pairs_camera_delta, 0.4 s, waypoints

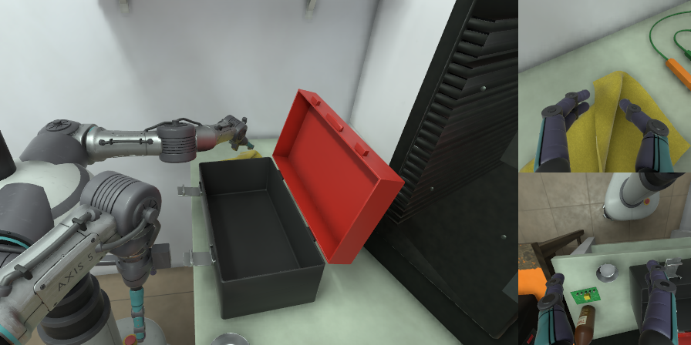R -158 174 454, -6 82 57, -18 -57 80, 83, tips 0 -50 96, 8 49 97, -8 49 97. L -54 -90 1102, 11 20 97, 92 34 -18, 31, tips 0 22 96, 8 -21 97, -8 -21 97. Camera 634, 6 -82 -57

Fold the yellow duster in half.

R: position x=+0 y=+0 z=+0 thumb thumb_x=+0 thumb_y=+0 thumb_z=+0 index index_x=+0 index_y=+0 index_z=+0 middle middle_x=+0 middle_y=+0 middle_z=+0 | L: position x=+9 y=+8 z=+11 rotation rx=+3.4 ry=-9.8 rz=-6.6 grip=+1 thumb thumb_x=+0 thumb_y=+0 thumb_z=+0 index index_x=+0 index_y=+0 index_z=+0 middle middle_x=+0 middle_y=+0 middle_z=+0
